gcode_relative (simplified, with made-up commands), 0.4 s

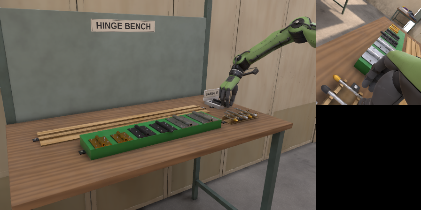R 490 -440 83, -1 5 -100, 66 75 3, 20, tips 15 30 124, 23 64 126, 7 64 125, -10 40 66. Base. Camera 663 769 431, 14 -95 -29, -99 -15 2

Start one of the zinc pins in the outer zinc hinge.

G91 G1 X-1.3 Y0.0 Z0.7 A0.0 B-0.2 C0.0 S19.4
M100 (base) -18.2 1.2 -8.0
